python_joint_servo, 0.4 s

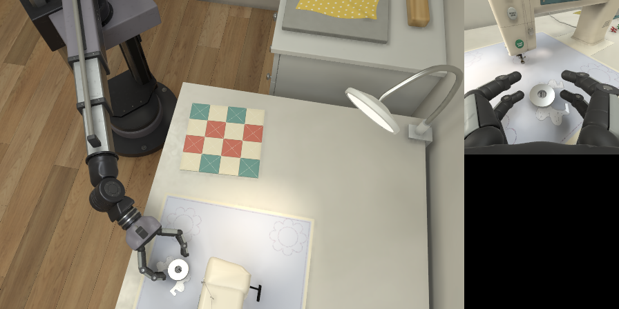R joints 19 137 132 50 -38 33, 979 -195 61, 90 19 -40, 21 -98 0, 61, tips 18 -39 140, 18 39 140, -18 39 140, -18 -39 140. Torso joints 588. Camera 1199 -146 1060, -36 23 -91, 56 83 -1
arm.servo_j([0.330, 0.137, 0.132, 0.876, -0.667, 0.577])
arm.gripper.move(0.061)
arm.move_thumb(0.018, -0.039, 0.140)
arm.move_index(0.018, 0.039, 0.140)
arm.move_middle(-0.018, 0.039, 0.140)
arm.move_ring(-0.018, -0.039, 0.140)
torso.move(0.588)

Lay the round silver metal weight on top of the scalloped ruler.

arm.servo_j([0.401, 0.099, 0.093, 1.108, -0.669, 0.374])
arm.gripper.move(0.062)
